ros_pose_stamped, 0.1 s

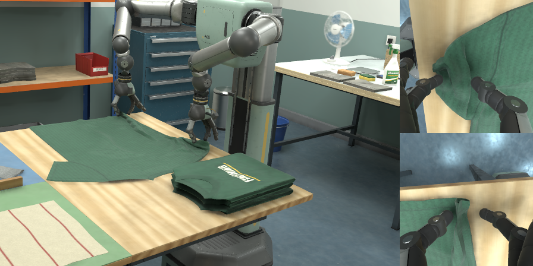R 374 -325 26, -1 0 -100, -100 0 1, 37, tips 0 -28 145, 23 100 132, 0 26 146, -23 98 133. L 330 162 46, 0 1 -100, 100 1 0, 39, tips 0 16 145, 23 -79 144, 0 -41 147, -23 -79 144. Base. Camera 1603 1670 733, -61 -72 -32, -78 63 8
right_pose: {position: {x: 0.3735, y: -0.3249, z: 0.0256}, orientation: {x: 0.709, y: -0.706, z: -0.001, w: 0.003}}
right_gripper: {position: 0.0367}
right_thumb: {thumb_x: 0.0000, thumb_y: -0.0280, thumb_z: 0.1450}
right_index: {index_x: 0.0230, index_y: 0.0997, index_z: 0.1318}
right_middle: {middle_x: 0.0000, middle_y: 0.0263, middle_z: 0.1464}
right_ring: {ring_x: -0.0230, ring_y: 0.0980, ring_z: 0.1332}
left_pose: {position: {x: 0.3296, y: 0.1623, z: 0.0461}, orientation: {x: -0.704, y: -0.710, z: -0.003, w: 0.002}}
left_gripper: {position: 0.0391}
left_thumb: {thumb_x: 0.0000, thumb_y: 0.0158, thumb_z: 0.1452}
left_index: {index_x: 0.0230, index_y: -0.0790, index_z: 0.1442}
left_middle: {middle_x: 0.0000, middle_y: -0.0410, middle_z: 0.1465}
left_ring: {ring_x: -0.0230, ring_y: -0.0791, ring_z: 0.1442}
base: {forward: 0.0000, left: 0.0000, turn_left: 0.000}

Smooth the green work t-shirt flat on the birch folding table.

right_pose: {position: {x: 0.3698, y: -0.3256, z: 0.0257}, orientation: {x: 0.708, y: -0.706, z: -0.001, w: 0.004}}
right_gripper: {position: 0.0366}
right_thumb: {thumb_x: 0.0000, thumb_y: -0.0284, thumb_z: 0.1449}
right_index: {index_x: 0.0230, index_y: 0.1027, index_z: 0.1298}
right_middle: {middle_x: 0.0000, middle_y: 0.0273, middle_z: 0.1464}
right_ring: {ring_x: -0.0230, ring_y: 0.1020, ring_z: 0.1292}
left_pose: {position: {x: 0.3273, y: 0.1622, z: 0.0509}, orientation: {x: -0.704, y: -0.710, z: 0.000, w: -0.001}}
left_gripper: {position: 0.0394}
left_thumb: {thumb_x: 0.0000, thumb_y: 0.0161, thumb_z: 0.1452}
left_index: {index_x: 0.0230, index_y: -0.0794, index_z: 0.1441}
left_middle: {middle_x: 0.0000, middle_y: -0.0411, middle_z: 0.1462}
left_ring: {ring_x: -0.0230, ring_y: -0.0790, ring_z: 0.1443}
